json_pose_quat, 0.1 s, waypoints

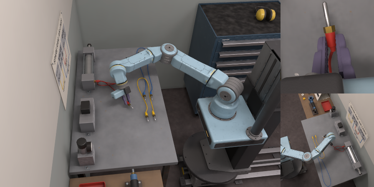R 622 -41 41, -24 41 -88, 86 51 0, 12. Camera 693 922 1143, -10 -67 -73, -99 12 2
{"arm": {"position": [0.622, -0.041, 0.041], "rotation": [0.211, -0.479, -0.843, -0.122], "gripper": 0.012}}

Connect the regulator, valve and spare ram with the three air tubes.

{"arm": {"position": [0.625, -0.039, 0.055], "rotation": [0.194, -0.578, -0.778, -0.151], "gripper": 0.000}}
